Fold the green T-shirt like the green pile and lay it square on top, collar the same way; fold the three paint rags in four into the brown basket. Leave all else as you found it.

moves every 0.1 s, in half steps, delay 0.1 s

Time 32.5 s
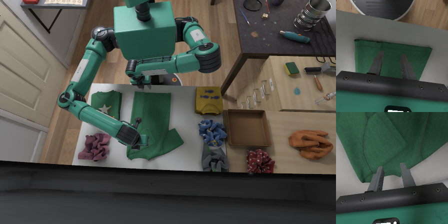C568 R467722293516599499599484496036e379683340 L467722380516599506599484495036e543632364

R582502523501500509500 L558504500496500509500
R582504521499500508500 L558504500497500507500
R582504521499500508500 L557504498497500507500
R580508520499500508500 L555506497497500507500
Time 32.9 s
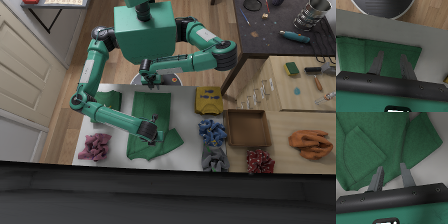C568 R485723297509600500599491496036e396681337 L480723379509600503599491495036e559633368

R582508516501500509500 L553508498499498508500
R581508514501500507500 L551510497497498507500e572514530
R579508513500500506500 L549510496497500507500e567512532
R561508510498500506500 L539508499498500506500
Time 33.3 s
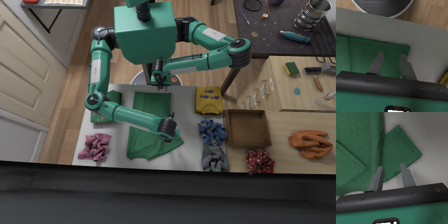C568 R503725301503600501600497496036e415680336 L491725378503600501600497496036e575636374

R543504507 L526506500498500504500
R518502503 L511504500
hold
R497498501500500500500
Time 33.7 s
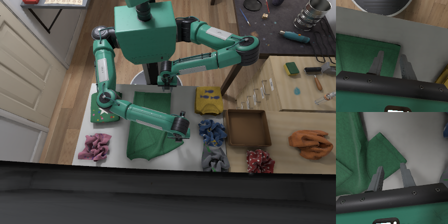C568 R513727302500600500600500496036e427679338 L498727378500600500600500496036e584638378

hold
hold
hold
hold
